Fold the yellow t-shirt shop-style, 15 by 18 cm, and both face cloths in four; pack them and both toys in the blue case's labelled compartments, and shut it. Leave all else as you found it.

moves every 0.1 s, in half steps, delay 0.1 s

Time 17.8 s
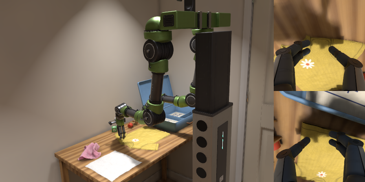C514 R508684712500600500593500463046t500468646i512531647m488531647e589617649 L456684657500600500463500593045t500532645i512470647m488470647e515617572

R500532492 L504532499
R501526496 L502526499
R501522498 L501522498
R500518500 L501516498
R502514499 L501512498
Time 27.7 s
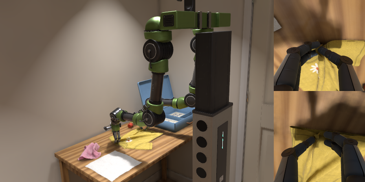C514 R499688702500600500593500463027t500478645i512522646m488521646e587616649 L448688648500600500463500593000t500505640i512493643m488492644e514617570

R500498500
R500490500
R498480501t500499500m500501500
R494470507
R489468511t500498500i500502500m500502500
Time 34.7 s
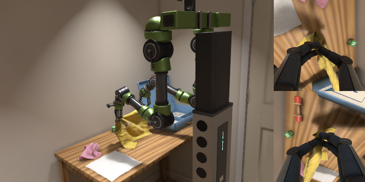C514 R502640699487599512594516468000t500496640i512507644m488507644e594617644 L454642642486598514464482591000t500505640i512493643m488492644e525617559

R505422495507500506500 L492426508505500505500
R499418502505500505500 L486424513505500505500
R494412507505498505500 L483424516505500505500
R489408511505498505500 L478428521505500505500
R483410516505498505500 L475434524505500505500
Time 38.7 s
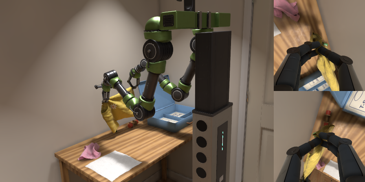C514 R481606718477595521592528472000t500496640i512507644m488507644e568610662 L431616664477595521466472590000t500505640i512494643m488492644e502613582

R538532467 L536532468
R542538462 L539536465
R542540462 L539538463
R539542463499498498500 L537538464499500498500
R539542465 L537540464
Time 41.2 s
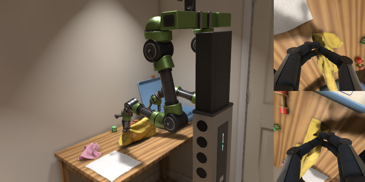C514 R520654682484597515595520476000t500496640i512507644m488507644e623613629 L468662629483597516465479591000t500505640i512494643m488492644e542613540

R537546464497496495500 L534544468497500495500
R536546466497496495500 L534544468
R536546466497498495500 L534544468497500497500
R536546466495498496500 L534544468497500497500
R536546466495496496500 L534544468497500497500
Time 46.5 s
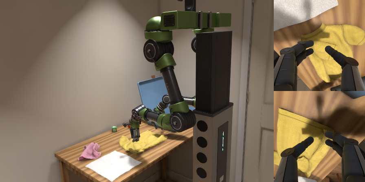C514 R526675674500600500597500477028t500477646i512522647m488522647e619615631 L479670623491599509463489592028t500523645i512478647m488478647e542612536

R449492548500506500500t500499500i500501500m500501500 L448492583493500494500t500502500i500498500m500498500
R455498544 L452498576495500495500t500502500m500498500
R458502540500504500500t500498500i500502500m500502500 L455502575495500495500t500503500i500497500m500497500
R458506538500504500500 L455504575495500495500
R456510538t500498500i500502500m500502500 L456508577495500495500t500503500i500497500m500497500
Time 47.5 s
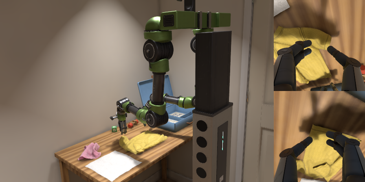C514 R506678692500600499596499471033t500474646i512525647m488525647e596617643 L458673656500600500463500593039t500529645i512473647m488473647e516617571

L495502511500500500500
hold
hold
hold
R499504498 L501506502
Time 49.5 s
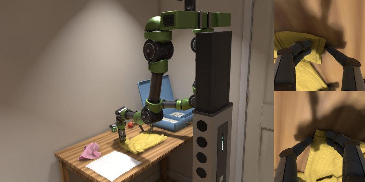C514 R504691692500600500595500469034t500474646i512525647m488525646e593617644 L457691661500600500466500594038t500528645i512473646m488473647e512616576

hold
Rt500502499i500501500 Lt500498500i500503500m500503500
R504504499t500505499i500497500m500497500 L503506497t500494498i500505499m500505499
R507506498t500504499 L504506495t500497500i500503500m500503500
Rt500507498i500495499m500494499 L504506493t500495499i500504499m500504499
R507504498t500520492i500485495m500484495 L504504493t500484495i500513497m500513497
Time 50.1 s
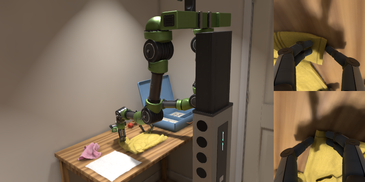C514 R505691692501600500595499469026t500479645i512522646m488523646e594617644 L457691660500600500466500594031t500524645i512476646m488476646e512616576

R507504498t500530485i500476491m500476491 L504504493t500472487i500522492m500522492
R507502498t500528484i500476490m500476490 L502504492t500470484i500525491m500525491
R507500498t500517491i500484494m500484494 L502500492t500479489i500519493m500519493
R507498496t500513494i500486495m500487495 L504498493t500486494i500515495m500514495
R507498496 L504498493
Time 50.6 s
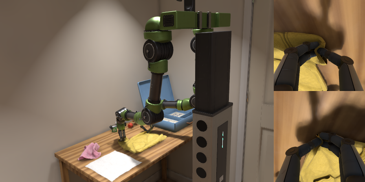C514 R506691692500600500595500469000t500497638i512509642m488508642e595617643 L457691659500600500466500594000t500503637i512491642m488492642e513616575

R507498496t500516492i500484494m500485494 L504498493t500485493i500516494m500515494
R507500498t500518490i500482492m500483492 L504500493t500484491i500517492m500516493
R507500498 L504500493t500483490i500518492m500517492
R507500498t500519488i500481491m500482491 L504500493t500482489i500519491m500518491
R507500496 L504500493t500481489
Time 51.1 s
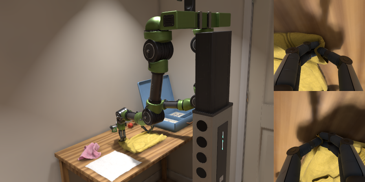C514 R507691691500600500595500469000t500497639i512509643m488508643e596617643 L458691658500600500466500594000t500503639i512492643m488493643e513616573

L504500493
R505500497i500481491m500482491
L502500494i500520490m500518491
Rt500520488 Lt500480488
R502500499m500482491
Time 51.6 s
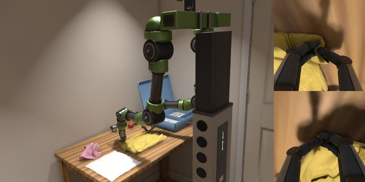C514 R508691691500600500595500469000t500497639i512509643m488507643e597617642 L458691657500600500466500594000t500503639i512492644m488493643e514616573

hold
Lm500519490
Ri500480490m500481490
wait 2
R502496499501500502500 L505490497502500501500
R503490497 L508476494
R505484497503500503500 L511460489506500502500
R505478495503498503500 L516450486506498502500
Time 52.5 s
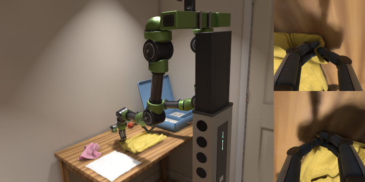C514 R508691691500600501595501469000t500497640i512509644m488507644e598617642 L459689657500600501466500594000t500503640i512492644m488493644e516617571

R508478494505498505500 L520446481508498502500
R508478492 L522448479506498502500i500521489
R508480492505498505500 L525452476508498502500
R508480492505498505500 L528456474508498500500
R511482491507496506500 L531458471510498501500
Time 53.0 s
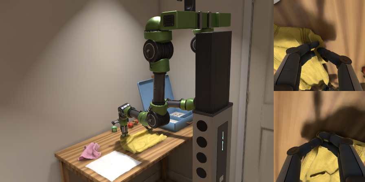C514 R509686690496600504595505470000t500497640i512509644m488507644e602617639 L463678653499600506464494593000t500503640i512492644m488493644e522617562

R511480491508496508500 L536460468510498501500
R516482488508496508500 L539462465510498501500
R516482488508498508500 L544466462511500499500
R516486486508498508500 L544472462511500499500
R514490485509498507500 L544480462511498499500
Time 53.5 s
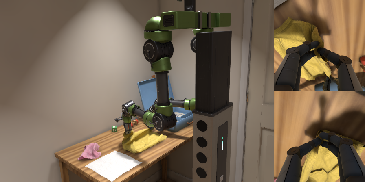C514 R512682688490599509596512473000t500497640i512509644m488507644e609617635 L471670646498599514463487592000t500503640i512492644m488493644e530617551

R516496486507496506500 L544492462513498499500
R516500486507496506500 L544502462513498499500
R516504486505498505500 L544512460513498499500
R516506486505498505500 L544516460511498497500
R516508488505498505500 L544524460511500497500
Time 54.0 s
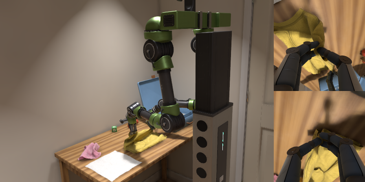C514 R515682685486598514595517476000t500497640i512509644m488507644e615616633 L480670638498597523462479590000t500503640i512492644m488493644e539613539

R516508488505498505500 L542528462511500497500
R513510489505498505500 L541530464511498497500
R513510489505498504500 L539532465511498499500
R511512491 L536534468511498499500
R511514491503498503500 L535538472509498498500
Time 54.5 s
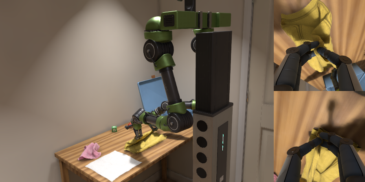C514 R517684683482597517595521478000t500497640i512509644m488507644e619615631 L489676630500595530461472588000t500503640i512492644m488494644e546609529

R510516492503498503500 L534542474507498498500
R508518494 L531546477507500498500
R505514495503500503500 L526540480
R505512497 L516532486504500499500
L510518492
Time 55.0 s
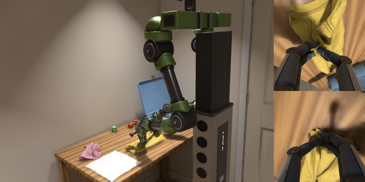C514 R519687681480596519595524479000t500497640i512509644m488507644e621614630 L495685625501594535460468586000t500503640i512492644m488494644e548606525

hold
hold
R500500500
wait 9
L495492503500498500500
R501498498 L490484508498498499500
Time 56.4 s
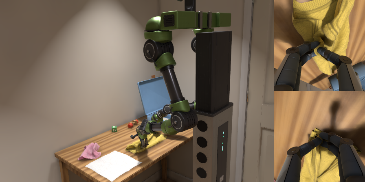C514 R519688681480596519595524479000t500497640i512509644m488507644e621614630 L496686625501593536460468586000t500503640i512492644m488494644e548606525

R501496498 L482474514496498499500
R500494500 L476468518494498498500
L471468523494498498500
R500496500 L470472527494498500500
L465478528
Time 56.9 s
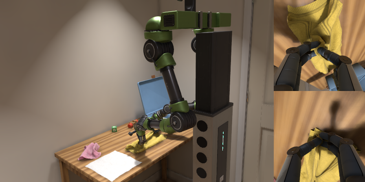C514 R519687681480596519595524479000t500497639i512509644m488507644e621614630 L491681628502594533458471586000t500503640i512492644m488494644e546608529

L462482531495498503500
L463488527495498503500
L471492523496498505500
R502500499 L487502511501498504500
R505502497 L501512498505498504500
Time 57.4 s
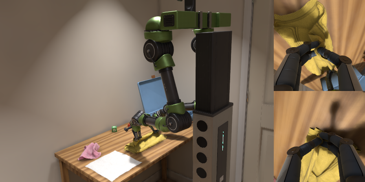C514 R519687681480596519595524479000t500497639i512509644m488507644e621614630 L484678634499595530457473586000t500503640i512492644m488494644e542611535

R505504495 L517524484508496502500
R505506495 L527534476510496503500
R505504495 L530536473508496502500
R505504497 L527530476506496502500
L519518484504498501500
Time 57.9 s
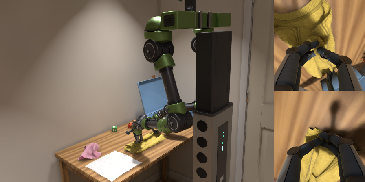C514 R520688681480596519595524479000t500497639i512509644m488507644e622614630 L488684631497594535456467584000t500503640i512492644m488494644e545609529

hold
hold
hold
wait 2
R505498495t500518489i500481491m500482491 L501498498t500482489i500519491m500517491
R510496492t500516491i500483492m500484492 L503498497t500484491i500517492m500515492
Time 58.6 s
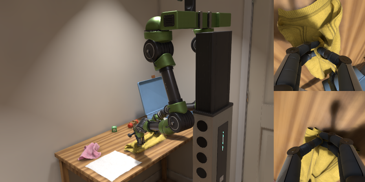C514 R520688681480596519595524479000t500497639i512509644m488507644e622614630 L490685629496593536456466583000t500503640i512492644m488494644e545608528

R515496490t500510495i500488495m500489495 L504496493t500491496i500512496m500510496
R515496490t500496502i500499500m500501500 L504496493t500504502i500500499m500498500
R512496493t500485505i500508502m500510502 L504494493t500516505i500490502m500488502
R509496496t500484506i500509503m500510503 L504496493t500515506i500491502m500489503
R507496498t500481504i500514502m500514502 L504496493t500519504i500486502m500485502
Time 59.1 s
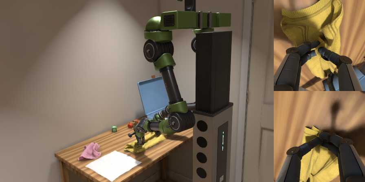C514 R523688679480596519595524479006t500489643i512512645m488512645e625613628 L490684628496593536456466583006t500511643i512488645m488488645e546608527

R507496498t500490502i500509501m500509501 L504498493t500510501i500491501m500491501
R507496498t500495500i500505500m500505500 L504496493t500506500
R507494498500498500500i500501500 L504494493i500498500m500498500
R510478494499496498500 L507480491496506501500
R513460491499492496500 L511462491491512504500
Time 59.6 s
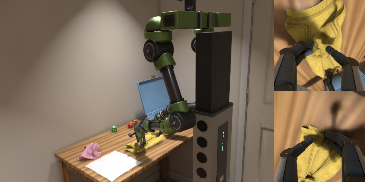C514 R524687679480596519595524480029t500476645i512522647m488522647e626612627 L491684627496593536456466583030t500524645i512477647m488477647e547607526

R513442489500486494500 L513446491484520506500
R512434487500482492500 L511438491481526507500
R506436485500474492500 L501440496481532507500
R499446481502470492500 L489448501483536508500
R491456479502466492500 L478456506486538506500
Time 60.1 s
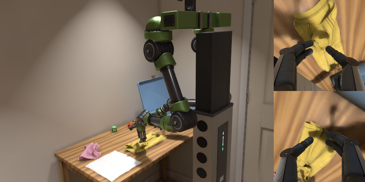C514 R527674676482597517598519492029t500476645i512522647m488522647e629611625 L493672625497597526472475593030t500524645i512477647m488477647e548607526

R486462475504466493500 L466460509488538507500
R480466474504464493500 L459466512488536507500
R477470471504464493500 L455470513488536507500
R475474470502464492500 L455478513486536506500
R474476472502466492500t500498500i500502500m500502500 L453484512486538506500t500502500i500497500m500498500
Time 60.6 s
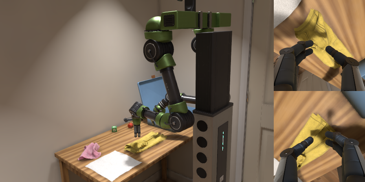C514 R523667670484597515597513518029t500476645i512522647m488522647e626612628 L485665627497599517500483599030t500524645i512477647m488477647e544612538

R476480475502466492500 L455488513488538505500
R473480476504466493500t500496500i500504500m500504500 L458490511491538502500t500504500i500496500m500496500
R473482476504464493500i500504500m500504500 L460492510490538499500i500497500
R469482477502464494500t500496500i500504500m500504500 L458494509490540499500t500504500i500496500m500496500
R468484479502464494500t500496500i500504500m500504500 L458496509489540501500t500503500m500497500
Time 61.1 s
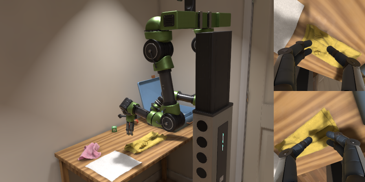C514 R517662665485598514590507543037t500473645i512526647m488526647e620615633 L476663629499600509529492595038t500528645i512473647m488473647e534616551

R464486482502466494500t500496500i500504500m500504500 L456496511491540502500t500504500i500496500m500496500
R462488481504466493500t500496500i500504500m500504500 L456496511492538500500i500497500m500496500
R461490483504466493500t500497500i500504500m500504500 L456496511490536499500t500504500i500496500m500496500
R467492485502470494500t500497500 L464498509492532500500
R476494489501478496500 L474498505494524500500
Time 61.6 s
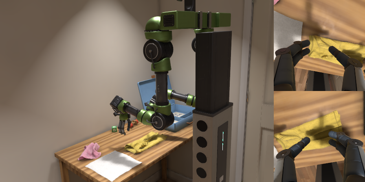C514 R509660661487598513576502565047t500467645i512532647m488532647e610617637 L466662631500600502555498584048t500533645i512468647m488468647e521617562

R488496492501488498500t500499500 L487498503
hold
hold
hold
hold
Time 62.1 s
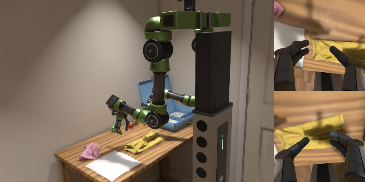C514 R507659660487598512571500571050t500466645i512533647m488533647e607617638 L463662632500600500561500579050t500534645i512467647m488467647e519617564

R498500501498500499500 L509504490500502500500t500499500i500501500
R494502500 L517508478m500501500
R492502500497500497500 L529514462502502499500t500496499i500503499m500503499
R490502497i500499500m500499500 L537520454t500499500i500501500m500501500
R488500497497500495500t500501500 L541526449503500497500t500495499i500504499m500504499
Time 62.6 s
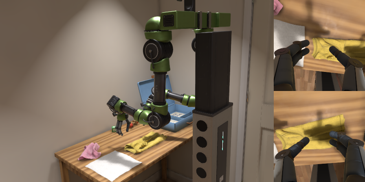C514 R505660660488599511571501571050t500466645i512533647m488533647e605617639 L466664628501600501562499578047t500532645i512469646m488469646e524617560

R486502498497500495500 L540528451t500500501i500500501m500500501
R484502500495500495500t500504499i500496499m500497499 L538532452503500497500t500496500i500503500m500503500
R485504500t500501500i500499500m500499500 L537534456t500500501i500500501m500500501
R485502500495500496500 L537536456502502499500
R488502499497500497500i500499500 L536536458502502499500
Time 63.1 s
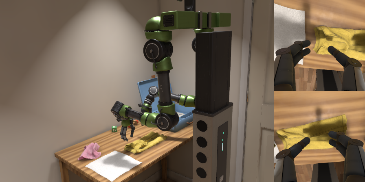C514 R502661660492599508571500571045t500468645i512530647m488531646e600617641 L474671618503600503562496578042t500530646i512470647m488470647e534616553

R486502498497500497500t500501500i500500499 L538538459t500501500
R486502498497500497500t500501500i500499500 L538542459
R485502500495500496500t500504500i500497500m500497500 L538546461
R485502500495500495500t500500501i500501500m500499500 L532550465
R485502500t500504499i500497499m500496499 L523554477500500500500
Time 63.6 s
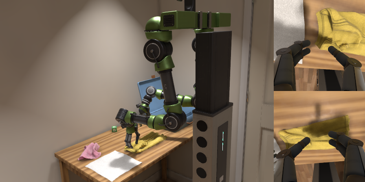C514 R499661660495600505571500571043t500470645i512529646m488530647e595617643 L482680610503600504563495578044t500531646i512470647m488470647e543614549

R486502498497500495500t500499500i500501500m500500499 L512556487
R488502499497500497500m500501500 L505550495
Rm500501501 L503540497
R498502499 L502524499
L502510499
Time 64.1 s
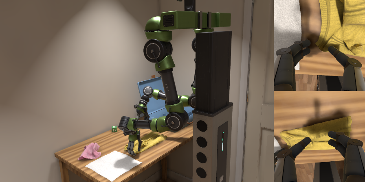C514 R496662660497600503571500571043t500469645i512529646m488530647e591617644 L484690607504600504563495578044t500531646i512470647m488470647e543614549

R501498498500500500500
hold
hold
L504506501t500499500i500501500m500501500
L503506503t500493498i500505499m500505499
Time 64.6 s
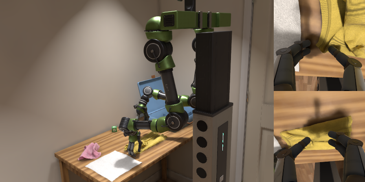C514 R496662660498600503571500571043t500469645i512529646m488529647e591617644 L484690607503600503563495578044t500531646i512470647m488470647e543614549

L505506504t500482495i500514497m500514497
L507506506t500478493i500517496m500517496
Lt500474489i500522493m500522493
L505502504t500474487i500523491m500523491
L505498504t500483492i500517494m500517494
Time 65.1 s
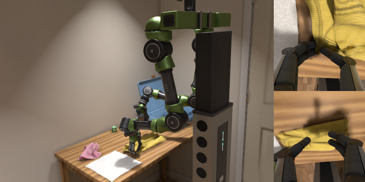C514 R496662660498600503571500571043t500469645i512529646m488529647e591617644 L485692608503600504563495578000t500505637i512491641m488490641e543614549

L505498504t500491498i500510498m500510498
L505498504t500493499i500509498m500509498
L505500504t500491497i500510497m500510497
L507500506t500491497
Lt500489495i500512495m500512495
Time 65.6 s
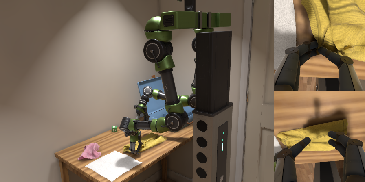C514 R496662660498600503571500571043t500469645i512529646m488529647e591617644 L486691609503600504563495578000t500505639i512491643m488491644e543614548

L505500504t500486493i500515494m500515494
L505500504t500483491i500518492m500518492
L507500504t500481489i500520491m500519491
L507500504t500480488i500520490m500520490
L507500504i500521490
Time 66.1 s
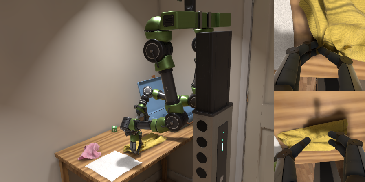C514 R496662660498600503571500571043t500469645i512529646m488529647e591617644 L487691610503600504563495578000t500505640i512492644m488492644e543614548

L505500504t500479487m500521489
hold
hold
L502502501
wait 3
R491504493 L502498499503498503500
R477506487498498499500 L502496499504498507500
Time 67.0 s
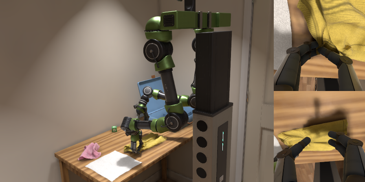C514 R496662660498600503571500571043t500469645i512529646m488529647e591617644 L487691611503600504563495578000t500505640i512492644m488492644e543614547

R461512477 L503494497507496512500
R452514470496496499500 L503494497510494517500
R448516463496496499500 L503494497511492520500
R449516459496496499500 L503492497513492520500
R450518455496496499500 L504492499512492518500
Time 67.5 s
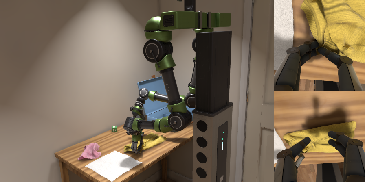C514 R487665654499600500569501572043t500469645i512530646m488529647e582616645 L487690611493599510560497580000t500505640i512492644m488492644e549612542

R453518454 L504494499512492516500
R456518450496498501500 L504496499510492515500
R456518449496498501500 L502496499509494513500
R459518445496496501500 L503496497508494510500
R460518443496496501500 L502496499508494510500
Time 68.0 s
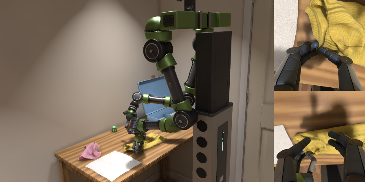C514 R476669644499600498568502574043t500469645i512530646m488529647e573614645 L487689611481597516556497583000t500505640i512492644m488492644e554609538

R462518444496496501500 L502498499509494511500
R465520447496498501500t500501500 L504498499509494511500
R469522448496498501500 L502500499508496510500
R473526449m500499500 L504500499506496508500
R477532448t500504499i500497500m500496499
